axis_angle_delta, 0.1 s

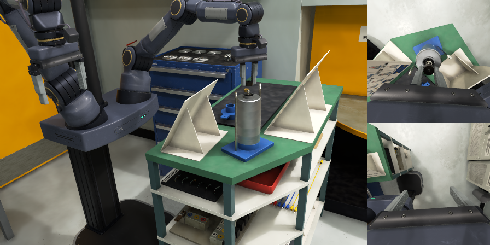R 343 -402 1217, 0 0 -100, 0 -100 0, 110. L 629 123 1118, 0 0 -100, -73 -69 0, 26. Base. Camera 1024 -864 1453, -52 75 -42, 84 54 -7

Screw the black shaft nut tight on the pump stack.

right position: 0.0 0.0 0.0; rotation: -0.96 -0.29 0.05 0.1
left position: 0.0 0.0 -1.5; gripper: 0.1
base: 0.0 0.0 0.0
